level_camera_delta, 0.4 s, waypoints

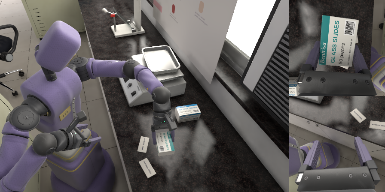R -190 620 423, 52 59 62, 73 7 -68, 68. L 76 675 430, 7 87 -50, -99 0 -15, 59. Camera 819, 0 71 70, 100 0 0

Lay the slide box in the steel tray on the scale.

R499500500 L483440541499475499497
